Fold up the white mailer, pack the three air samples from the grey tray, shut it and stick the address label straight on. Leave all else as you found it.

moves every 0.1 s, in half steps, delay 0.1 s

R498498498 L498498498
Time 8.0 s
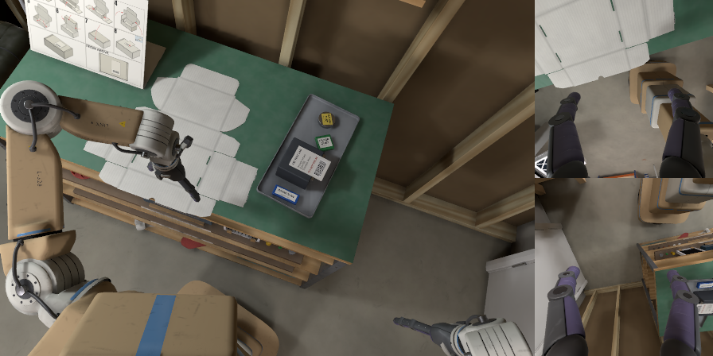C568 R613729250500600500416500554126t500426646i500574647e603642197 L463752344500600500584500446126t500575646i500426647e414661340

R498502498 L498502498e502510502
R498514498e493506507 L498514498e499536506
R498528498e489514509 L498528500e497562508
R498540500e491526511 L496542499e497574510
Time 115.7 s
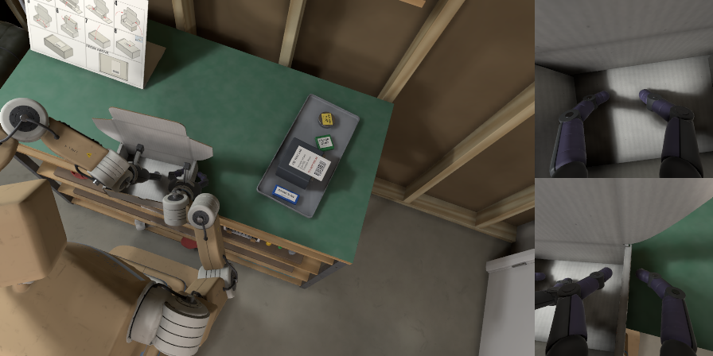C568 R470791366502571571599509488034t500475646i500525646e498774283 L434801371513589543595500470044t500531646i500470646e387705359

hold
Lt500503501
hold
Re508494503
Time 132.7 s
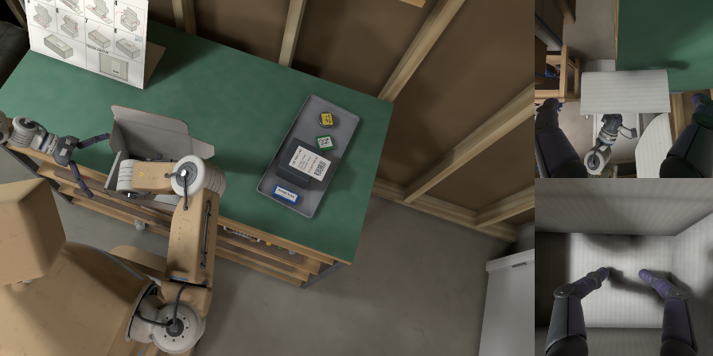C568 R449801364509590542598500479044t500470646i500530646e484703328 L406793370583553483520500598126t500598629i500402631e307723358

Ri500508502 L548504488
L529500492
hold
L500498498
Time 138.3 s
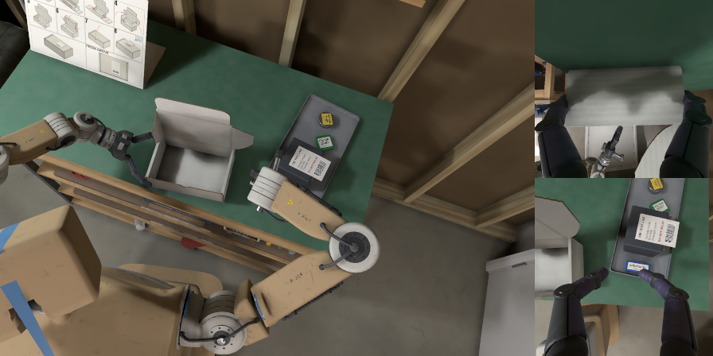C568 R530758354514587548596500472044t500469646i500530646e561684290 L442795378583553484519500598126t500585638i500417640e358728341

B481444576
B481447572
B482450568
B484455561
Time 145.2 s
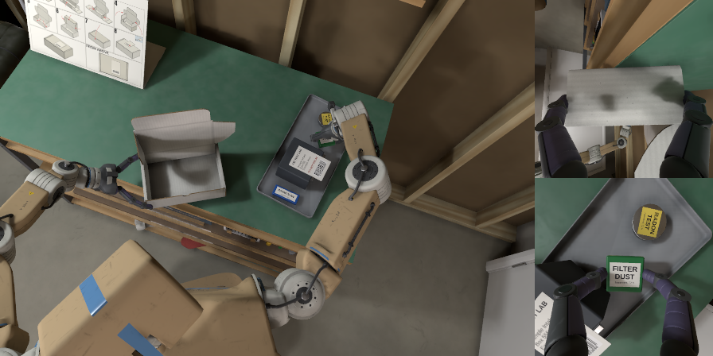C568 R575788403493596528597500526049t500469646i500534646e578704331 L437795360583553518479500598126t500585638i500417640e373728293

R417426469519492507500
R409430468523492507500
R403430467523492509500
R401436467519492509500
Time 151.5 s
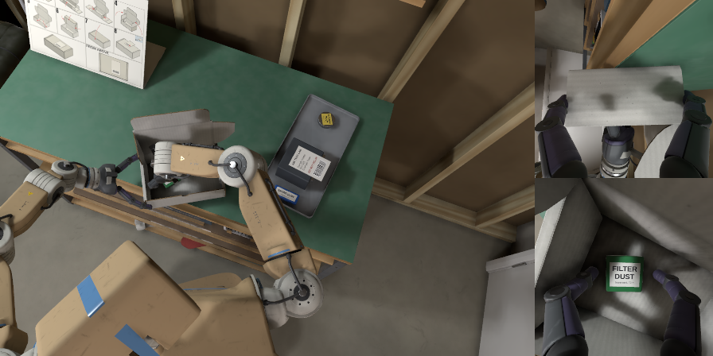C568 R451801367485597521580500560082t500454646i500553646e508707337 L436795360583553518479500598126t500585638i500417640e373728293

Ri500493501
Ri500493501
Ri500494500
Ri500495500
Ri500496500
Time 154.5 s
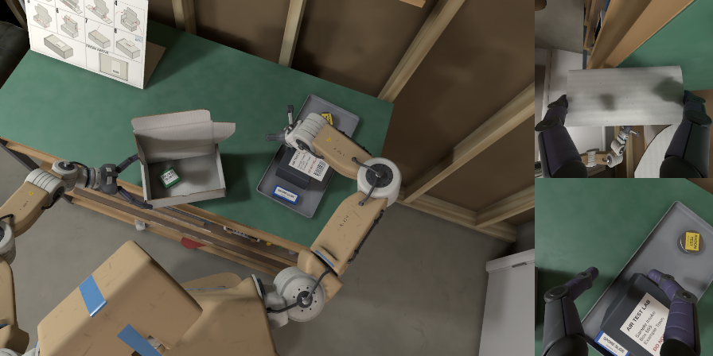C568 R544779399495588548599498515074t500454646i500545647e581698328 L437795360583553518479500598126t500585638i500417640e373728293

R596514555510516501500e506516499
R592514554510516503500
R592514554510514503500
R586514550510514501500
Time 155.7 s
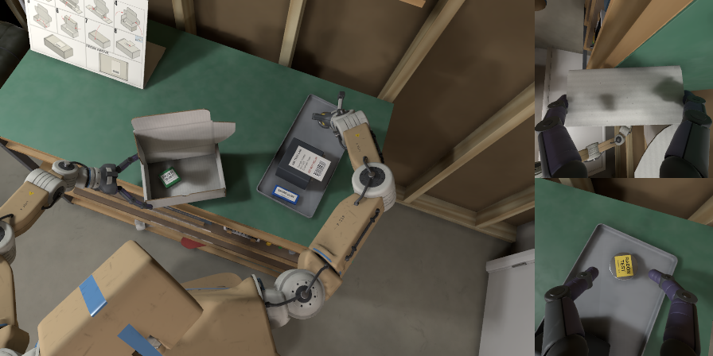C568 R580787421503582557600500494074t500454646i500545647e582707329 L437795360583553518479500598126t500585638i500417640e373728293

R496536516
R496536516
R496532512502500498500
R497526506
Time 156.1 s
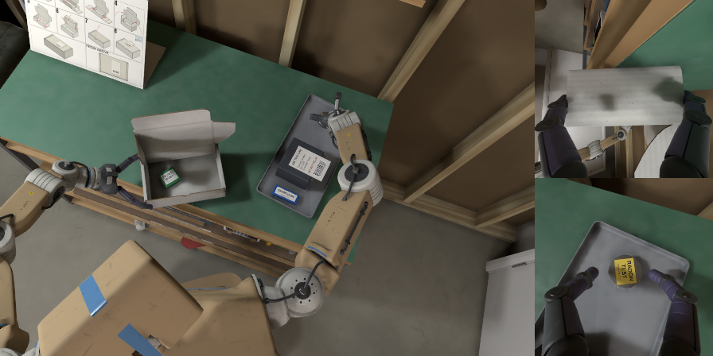C568 R580795425503582557600500495074t500454646i500545647e576712333 L437795360583554518479500598126t500585638i500417640e373728293

R498520502
R500518502
R498514500
hold
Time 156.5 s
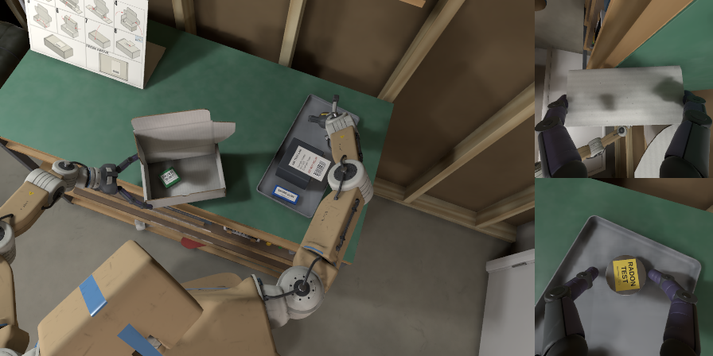C568 R580800427503582557600500495074t500454646i500545647e572718335 L437795360583554518479500598126t500585638i500417640e373728293

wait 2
Rt500505500i500495500
hold
Rt500505500i500495500
Rt500505500i500495500
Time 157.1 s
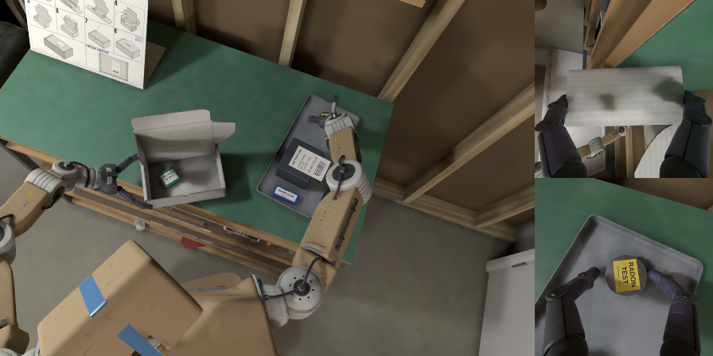C568 R580800427504582558600500495069t500457646i500543646e571718335 L437795360583553518479500598126t500585638i500417640e373728293

Rt500505500i500495500
Rt500505500i500495500
Rt500505500i500495500
Rt500505500i500495500
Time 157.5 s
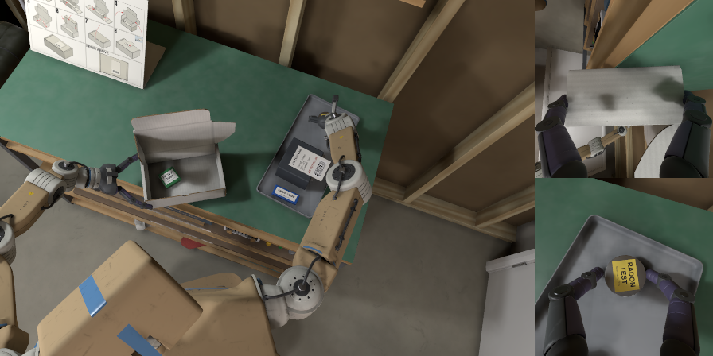C568 R580800427503582558600500495060t500462646i500539646e571718335 L437795360583553518479500598126t500585638i500417640e373728293

Rt500505500i500495500
Rt500504499i500493499
Rt500513497i500480496
Rt500521494i500469491
Rt500522494i500467491
Rt500524493i500466490
Rt500523494
hold
R499492494
R499470492
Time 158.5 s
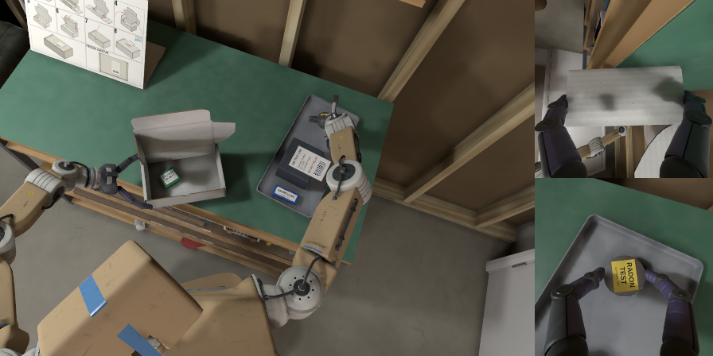C568 R580800427503582557600500495053t500466646i500536646e571718335 L437795360583553518479500598126t500585638i500417640e373728293

R495444489
R479430475500494500500
R457430462500486500500
R434442447500476500500
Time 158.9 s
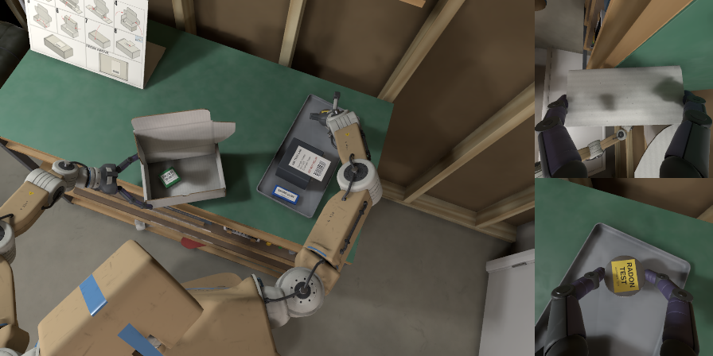C568 R578792424503582558600500496053t500466646i500536646e577711332 L437795360583553518479500598126t500585638i500417640e373728293

R419456439500470502500
R411462438498468502500
R408462436498466502500
R408462436498466500500
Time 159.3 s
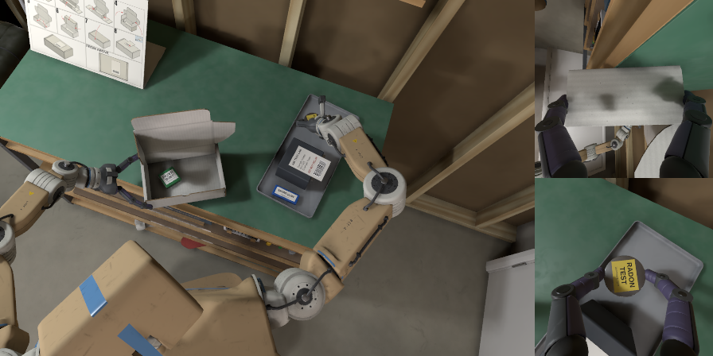C568 R562782413491582557599500516053t500466646i500536646e587703324 L437795360583553518479500598126t500585638i500417640e373728293

R410462436500466500500e507478489
R407462438500466502500
R405466437498466502500
R405472441498466500500
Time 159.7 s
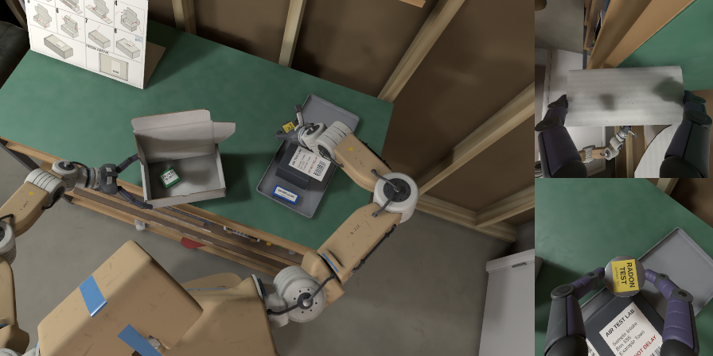C568 R542774399477581554592499540053t500466646i500536646e590699320 L437795360583553518479500598126t500585638i500417640e373728293

R400478447498466500500
R395490452498464502500
R393498456498462502500
R392506460500464500500e448490540
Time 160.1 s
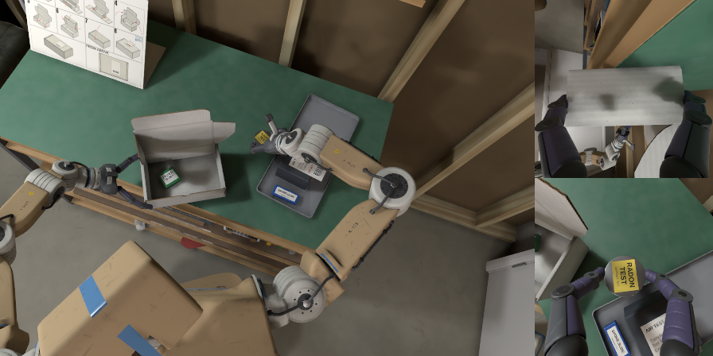C568 R523770389467582547581499559053t500466646i500536646e587697323 L437795360583553518479500598126t500585638i500417640e373728293

R392512464500464500500e440492543
R390514465500462502500e434500544
R391514468500464502500e430504541
R391512468500464502500e426508539
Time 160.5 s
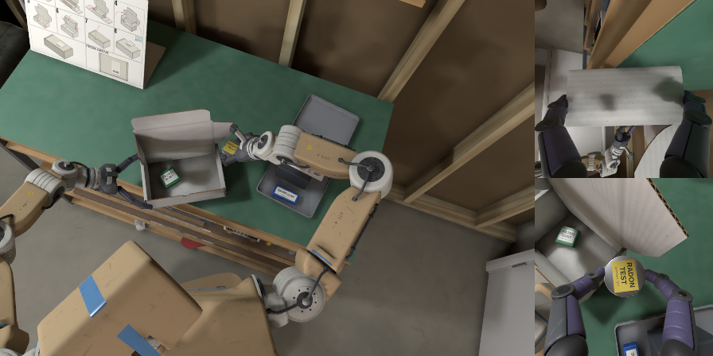C568 R497773380454582534559500581053t500466646i500536646e575695332 L437795360583553518479500598126t500585638i500417640e373728293

R395512468500464500500e423506534
R403512471500468500500
R420510476500474502500
R452504484502484502500
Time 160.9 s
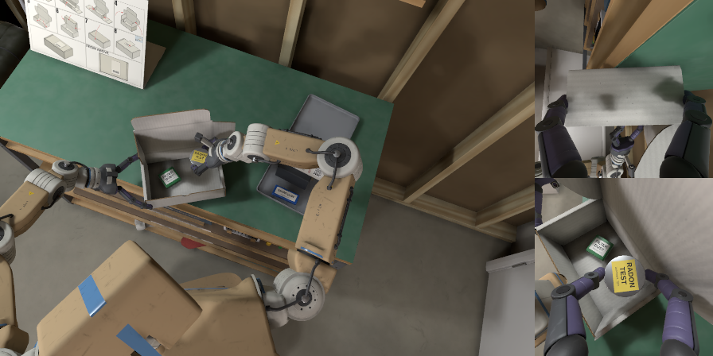C568 R474777374447582521536500593053t500466646i500536646e558696339 L437795360583553518479500598126t500585638i500417640e373728293

R485500492
hold
hold
hold
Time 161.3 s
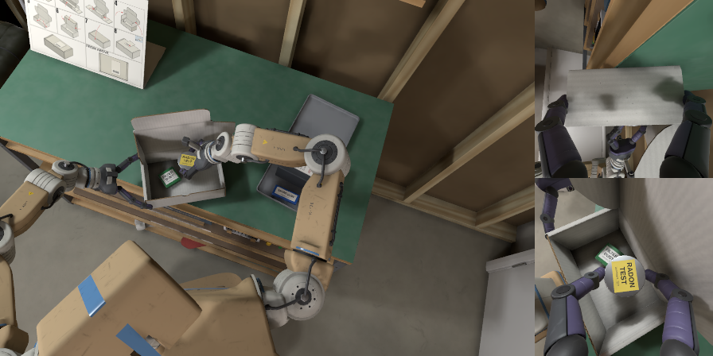C568 R468778372445582518530499595053t500466646i500536646e554697341 L437795360583553518479500598126t500585638i500417640e373728293

hold
R498496498
hold
R498496498
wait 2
R500524498
R502552498
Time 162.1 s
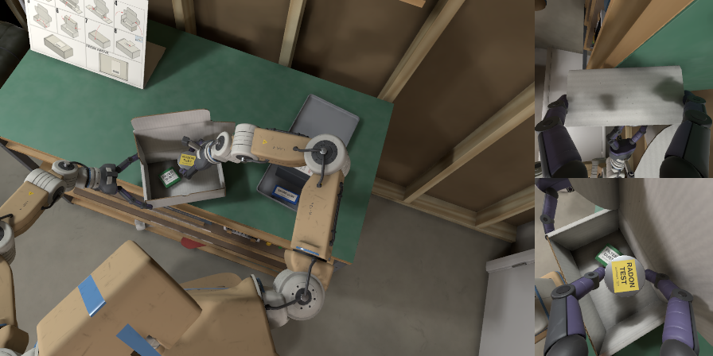C568 R468778372445582518530499595053t500466646i500536646e554697341 L437795360583553518479500598126t500585638i500417640e373728293

R502564498
R501564496e483534508
R500558498500500500500e475524507
R500552498e475520505
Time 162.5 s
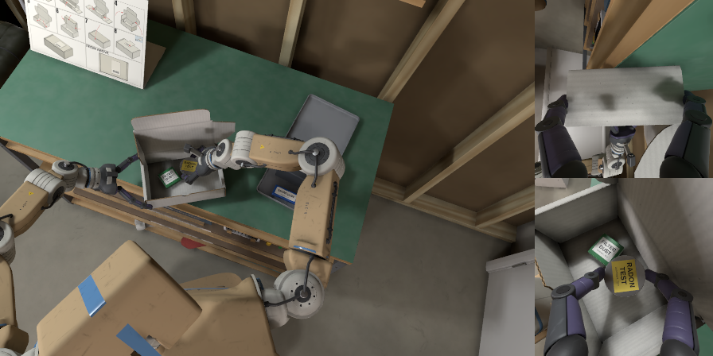C568 R468789372445582517530500595053t500466646i500536646e551704342 L437795360583554518479500598126t500585638i500417640e373728293

R501538496e481520504
R501524496e486512502
hold
R500502498
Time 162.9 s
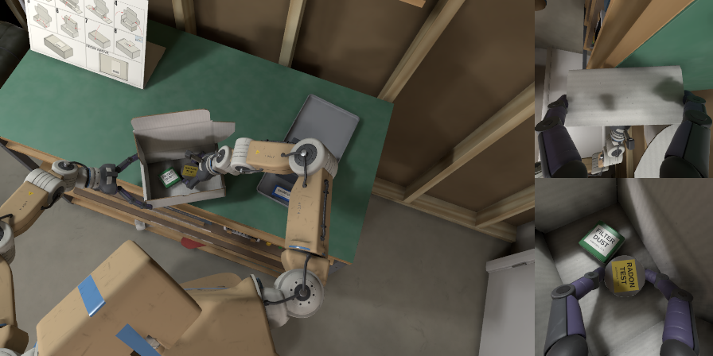C568 R468799372445582517530500595053t500466646i500536646e548708343 L437795360583553518479500598126t500585638i500417640e373728293

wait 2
Rt500517496i500474494
Rt500506499i500491499
Rt500499500i500501500
Rt500497500i500503500
Rt500495500i500505500
Rt500486500i500512500
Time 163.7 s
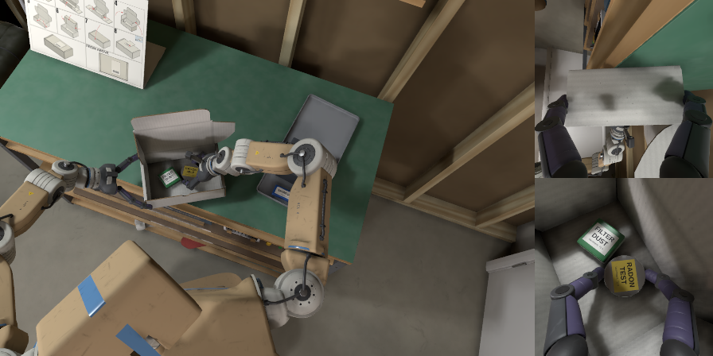C568 R468801372445582517530500595056t500464646i500537646e547708343 L437795360583553518479500598126t500585638i500417640e373728293

Rt500488500
Rt500493500i500510500
Rt500499500i500507500
Ri500501500
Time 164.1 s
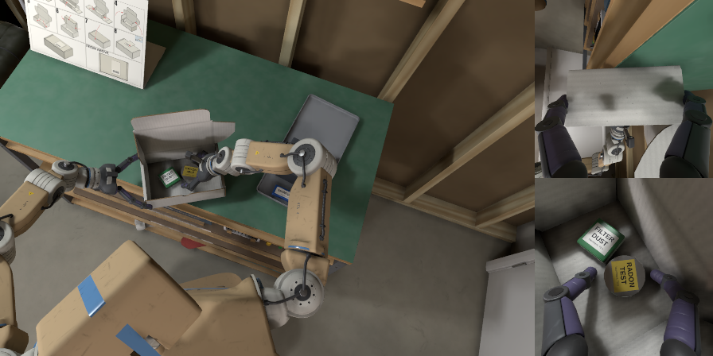C568 R468801372445582517530500595081t500452646i500549646e547708343 L437795360583553518479500598126t500585638i500417640e373728293

R500492498i500498500
R500472498
R500446498i500497500
R500424498
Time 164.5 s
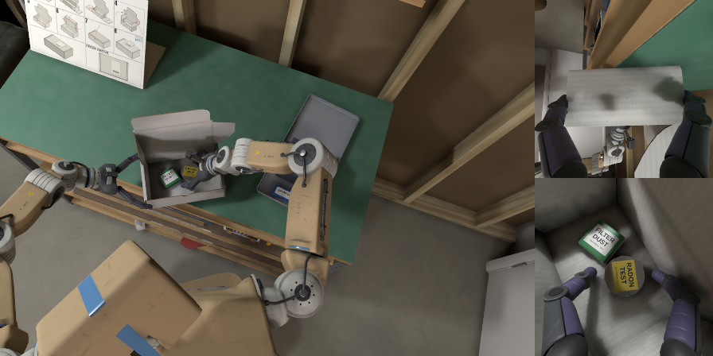C568 R468798372445582517530500595081t500452646i500550646e548706343 L437795360583553518479500598126t500585638i500417640e373728293

R504408497498502500500
R523420491494514497500
R546436488491530495500
R565466482487542492500
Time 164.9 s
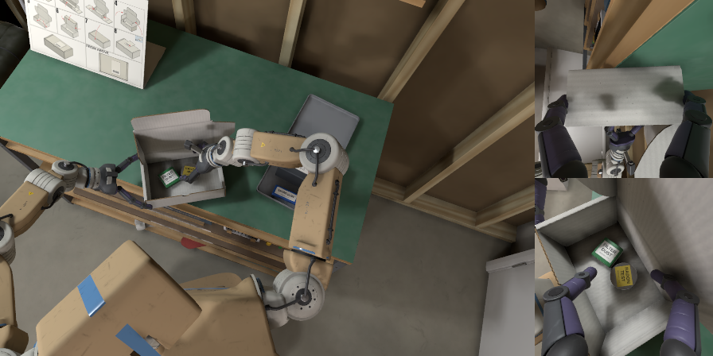C568 R469784372445582518531500595080t500452646i500548646e553695340 L437795360583553518479500598126t500585638i500417640e373728293

R575492482483548492500
R579504482483550492500
R581506480483552492500e534504488
R581506478481554491500
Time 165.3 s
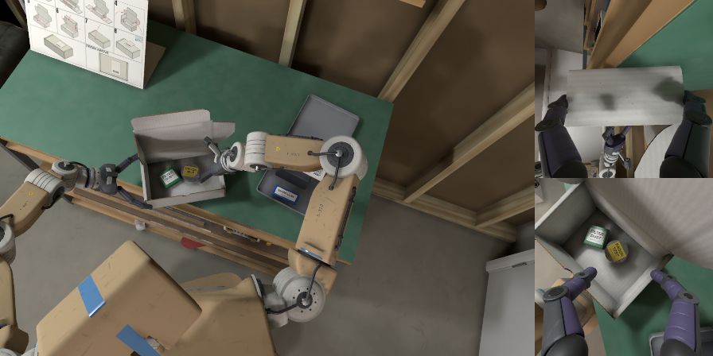C568 R485778368458587525563508577079t500452646i500548646e562691337 L437795360583553518479500598126t500585638i500417640e373728293

R581506480481554491500
R579506482483552490500
R579506480483550490500
R581506480481552489500e526510489
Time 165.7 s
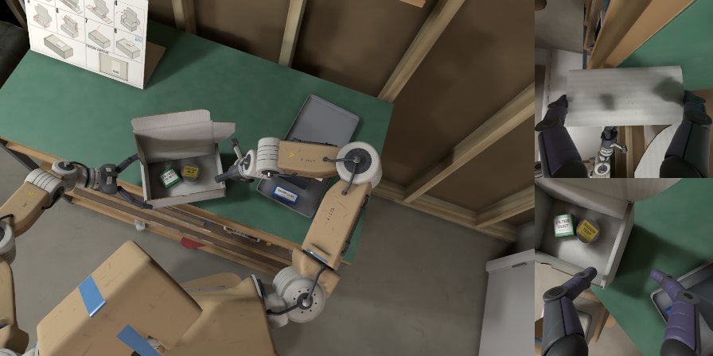C568 R503780364473592527588512546079t500452646i500548646e569690334 L437795360583553518479500598126t500585638i500417640e373728293

R581506482481552489500
R579506482483552490500
R581506482483552490500
R581506480483552492500
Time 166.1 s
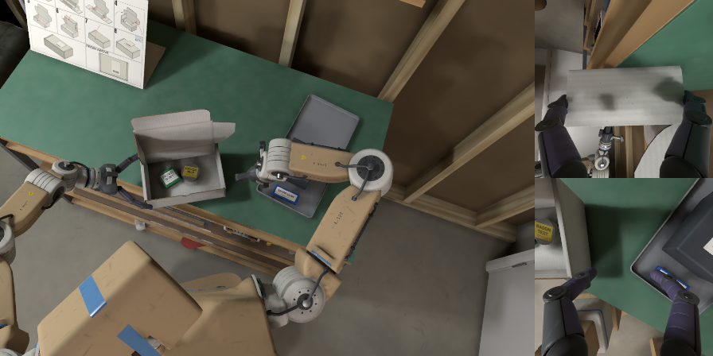C568 R521782361488597522599510508079t500452646i500548646e576692330 L437795360583553518479500598126t500585638i500417640e373728293

R579504482483552492500
R573504483483546492500
R562504486485540492500
R536500490493524493500
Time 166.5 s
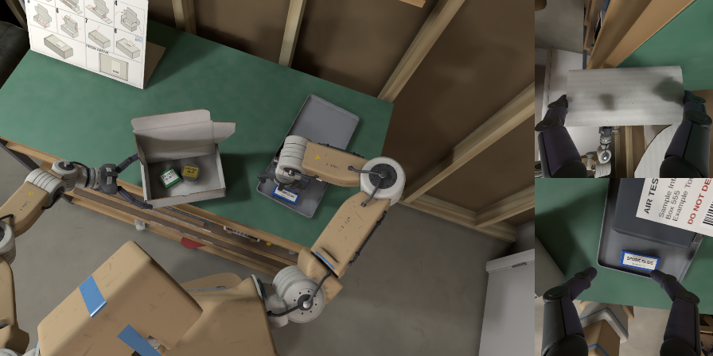C568 R538784357500599512595504470079t500452646i500548646e582694326 L437795360583553518479500598126t500585638i500417640e373728293

R511498495499508496500
hold
hold
hold
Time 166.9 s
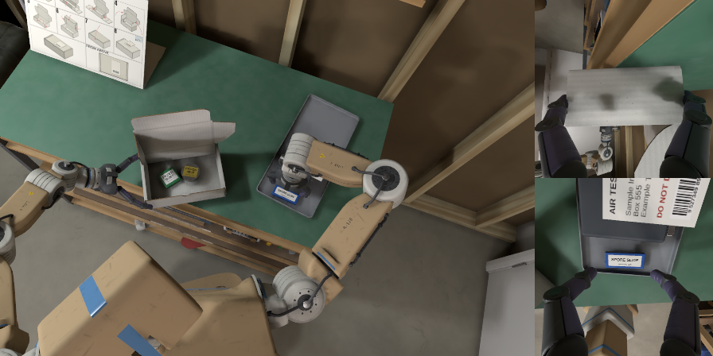C568 R544784356504600508592500460079t500452646i500548646e583694326 L437795360583553518479500598126t500585638i500417640e373728293

hold
hold
R496496498
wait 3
R500518498t500490500i500510500
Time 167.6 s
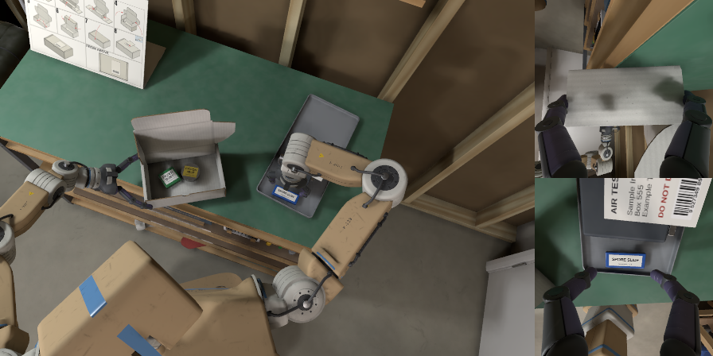C568 R543784356504600508592500460079t500452646i500548646e583694326 L437795360583553518479500598126t500585638i500417640e373728293

R500538500
R502544500
R502544500
R500536498i500501500
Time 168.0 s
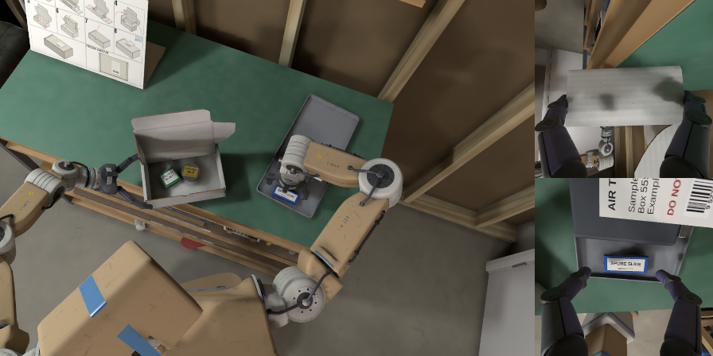C568 R543791357504600508592499460098t500443646i500557646e582697327 L437795360583554518479500598126t500585638i500417640e373728293

R500528498
R498522498
R498518498
R500510498
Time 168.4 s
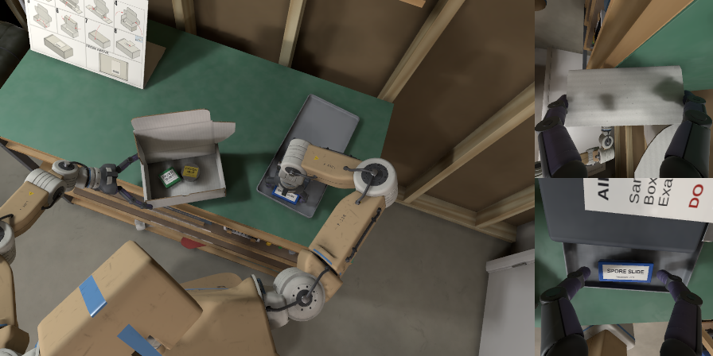C568 R544799357504600508592500460099t500442646i500558646e581701329 L437795360583554518479500598126t500585638i500417640e373728293

hold
hold
hold
Rt500506500i500494500
hold
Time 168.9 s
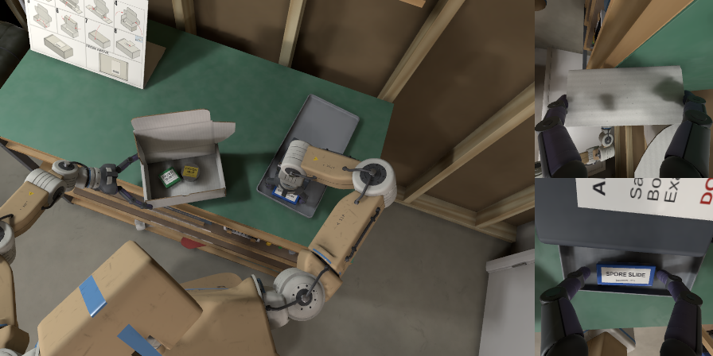C568 R544800357504600508592500460099t500442646i500558646e581702329 L437795360583553518479500598126t500585638i500417640e373728293

Ri500494500
Ri500494500
Ri500494500
Rt500502500i500494500
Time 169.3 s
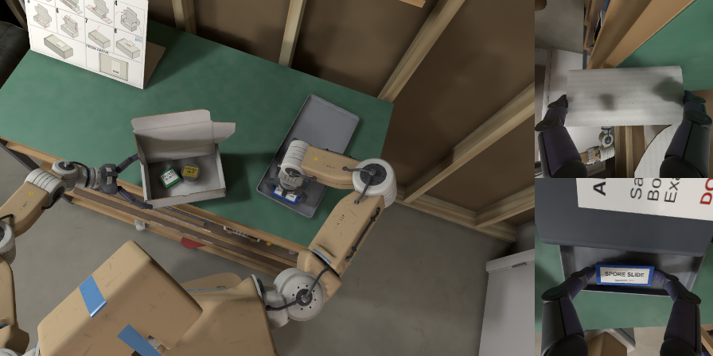C568 R544800357504600508592500460086t500448646i500551646e581702329 L437795360583553518479500598126t500585638i500417640e373728293

Rt500503500i500494500
Ri500494500
Rt500512500i500481499
Rt500521499i500469495
Rt500525498i500466493
Rt500527497i500464492
hold
